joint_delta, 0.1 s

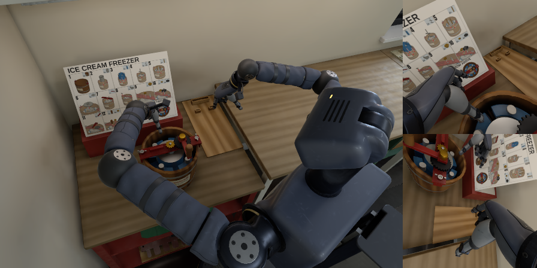R joints 81 49 -74 107 73 -82 17, 527 -197 283, -13 -27 -95, 77 57 -27, 68, tips 15 -10 124, 15 102 125, 6 44 74, -10 40 66, -21 39 60. L joints 98 22 -119 67 121 -30 8, 675 49 222, -14 -27 -95, -88 47 0, 69, tips 15 10 124, 15 -104 124, 6 -44 74, -9 -40 66, -21 -39 60. Torso joints 716. Base. Camera 24 408 1063, 45 -43 -78, -63 -78 6

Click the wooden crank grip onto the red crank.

R500500500500500500500501t499501500i500501500m500500500r500500499l500500500 L495500501499499502498500t500500500i500501501m500500501r500500500l500500500 B500500500
